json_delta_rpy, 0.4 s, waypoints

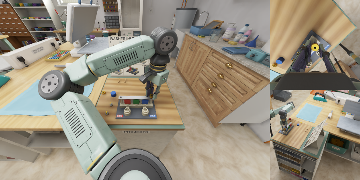R 556 -88 108, 1 0 -100, -80 -60 -1, 23. Base. Head 0 43. Camera 239 0 434, 73 0 -68, 0 -100 0

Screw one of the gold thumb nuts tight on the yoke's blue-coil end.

{"arm": {"position": {"x": -0.3, "y": -0.2, "z": 0.5}, "rotation": {"roll": 0.0, "pitch": 0.0, "yaw": -0.8}, "grip": 0.29}, "base": {"forward": 0.0, "left": -0.4, "turn_left": 0.0}, "head": {"pan": -0.1, "tilt": 0.0}}
